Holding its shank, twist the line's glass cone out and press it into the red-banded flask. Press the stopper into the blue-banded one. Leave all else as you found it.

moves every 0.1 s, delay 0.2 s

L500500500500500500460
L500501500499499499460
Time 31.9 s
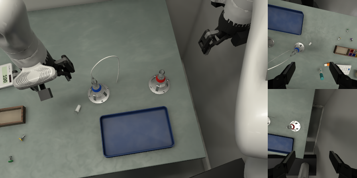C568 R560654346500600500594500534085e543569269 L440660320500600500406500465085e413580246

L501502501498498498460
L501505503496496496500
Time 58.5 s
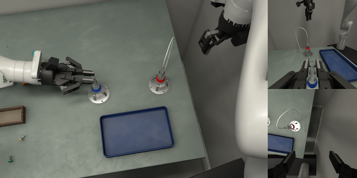C568 R560654346500600500594500534085e543569269 L461686336598520500500500400018e366633269

L500505500
L500505500
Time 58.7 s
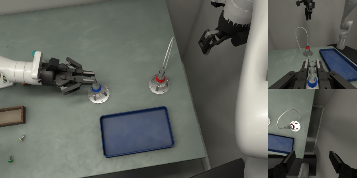C568 R560654346500600500594500534085e543569269 L461687336598520500500500400018e366634269

L500506500
L500506500500499501500
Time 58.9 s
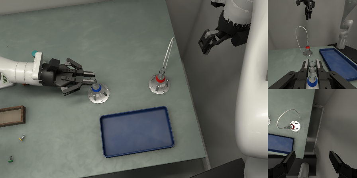C568 R560654346500600500594500534085e543569269 L461688336598520500500500400018e366634269

L500505500
L500503500
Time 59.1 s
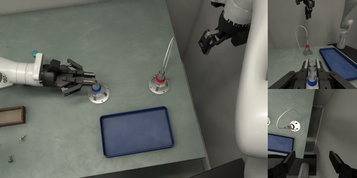C568 R560654346500600500594500534085e543569269 L461690336598521501501499400018e366635269

L499504500
L499504500
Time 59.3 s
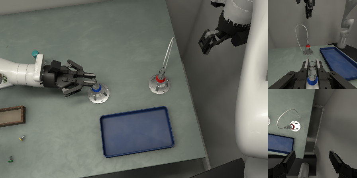C568 R560654346500600500594500534085e543569269 L461690336598521501501500400018e365635269

hold
hold
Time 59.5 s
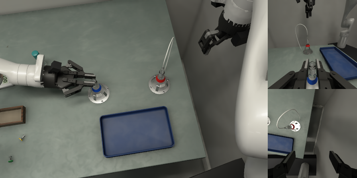C568 R560654346500600500594500534085e543569269 L461691336598521501501500400018e365635269

L499505500
L499509500500500501500
L499513499499500502500
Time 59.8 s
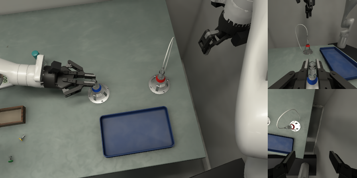C568 R560654346500600500594500534085e543569269 L461691336598520501501500400018e365636269

L498516499
L498517499
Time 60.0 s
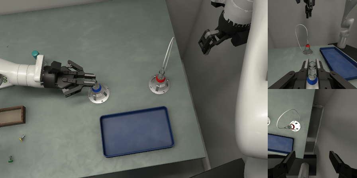C568 R560654346500600500594500534085e543569269 L461691336598521501501500400018e365636269

L498518499499500503500
L498519499
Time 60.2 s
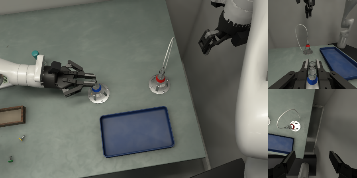C568 R560654346500600500594500534085e543569269 L461691336598520501501500400018e365636269

hold
hold
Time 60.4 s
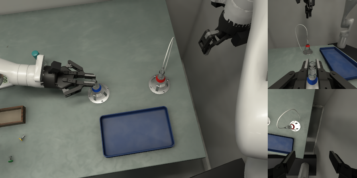C568 R560654346500600500594500534085e543569269 L461691336598520501501500400018e365636270

L498513499
L499509499499500502500
L499506500500500501500
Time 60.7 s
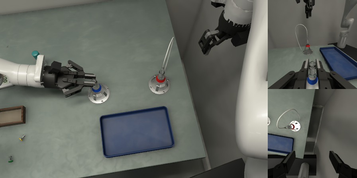C568 R560654346500600500594500534085e543569269 L461691336598520501501500400018e365636270

L500503500
L500502500
L500500500
L500500500500500500500
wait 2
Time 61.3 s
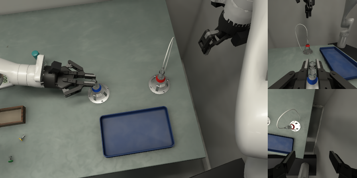C568 R560654346500600500594500534085e543569269 L461691336598521501501500400018e365636270

L500500500500500500524
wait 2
L499500500
L497499500
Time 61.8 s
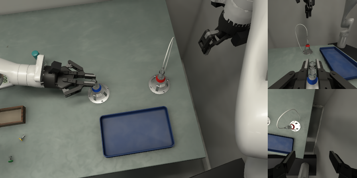C568 R560654346500600500594500534085e543569269 L461691336598521501501500400018e365636270

L494498500
L488496500
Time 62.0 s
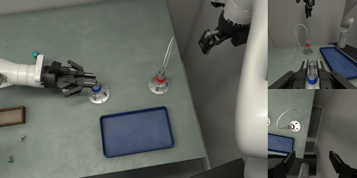C568 R560654346500600500594500534085e543569269 L461691336598521500501500400035e365636269

L483493500
L477487500
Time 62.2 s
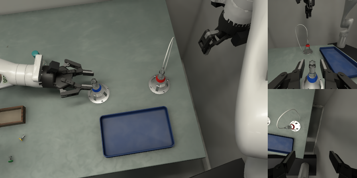C568 R560654346500600500594500534085e543569269 L458690336598521500501500400042e364636269

L475480500
L472473500
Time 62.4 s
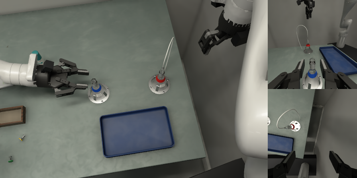C568 R560654346500600500594500534085e543569269 L453688336598521501501500400042e362635267

L472471500
L476471500
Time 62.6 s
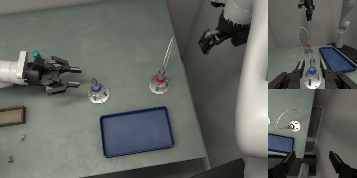C568 R560654346500600500594500534085e543569269 L447682336598521501501500400042e361632265

L480476500
L486483499
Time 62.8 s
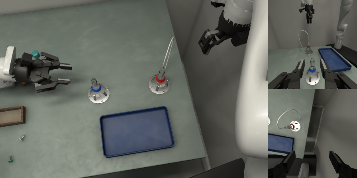C568 R560654346500600500594500534085e543569269 L441675336598521501501500400042e359629263

L491489500
L496495501
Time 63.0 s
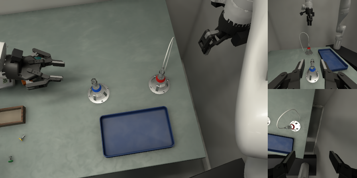C568 R560654346500600500594500534085e543569269 L438671336598521501501500400042e359628261

hold
hold
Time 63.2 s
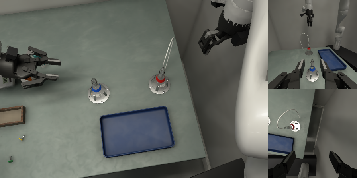C568 R560654346500600500594500534085e543569269 L437670336598521501501500400042e359628261

hold
hold
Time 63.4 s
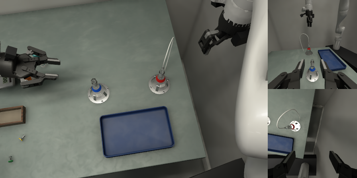C568 R560654346500600500594500534085e543569269 L437670336598521501501500400042e359628261

hold
hold
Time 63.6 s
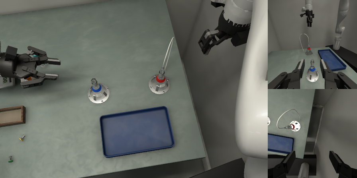C568 R560654346500600500594500534085e543569269 L437670336598521501501500400042e359628261

hold
hold
